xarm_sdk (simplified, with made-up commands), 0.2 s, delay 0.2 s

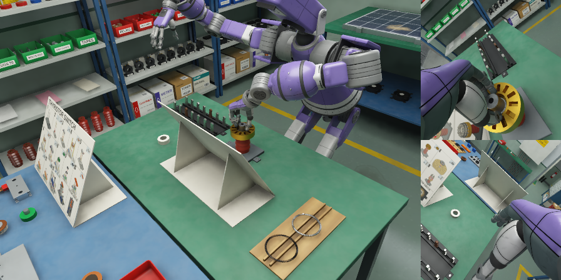R 445 -466 337, 0 0 -100, 97 25 0, 96, tips 15 -12 123, 21 106 124, 4 106 125, -13 107 122. L 463 7 128, 2 1 -100, -1 100 1, 33, tips 15 -23 124, 24 -71 125, 7 -70 125, -10 -41 66. Base. Camera 1175 740 794, -49 -65 -58, -76 64 -7
right.set_servo_cartesian([445.0, -465.8, 337.1, -179.9, 0.0, 104.5])
right.set_gripper_position(850)
right.move_thumb(14.9, -12.0, 123.1)
right.move_index(21.1, 105.7, 124.2)
right.move_middle(4.0, 106.3, 125.3)
right.move_ring(-12.5, 106.7, 121.6)
left.set_servo_cartesian([462.6, 6.8, 128.2, 179.3, 1.0, -179.3])
left.set_gripper_position(289)
left.move_thumb(15.1, -22.9, 124.5)
left.move_index(24.1, -70.6, 125.4)
left.move_middle(6.6, -70.3, 125.4)
left.move_ring(-10.3, -40.5, 65.7)
base.move(0.0, 0.0, 0.0)

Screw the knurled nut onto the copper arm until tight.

right.set_servo_cartesian([444.9, -466.2, 337.1, -179.9, 0.1, 104.5])
left.set_servo_cartesian([461.4, 6.1, 129.7, 179.9, 1.0, -155.6])
left.set_gripper_position(288)
left.move_thumb(15.0, -23.0, 124.5)
left.move_index(24.1, -69.9, 125.4)
left.move_ring(-10.3, -40.5, 65.8)
base.move(0.1, 0.1, 0.0)
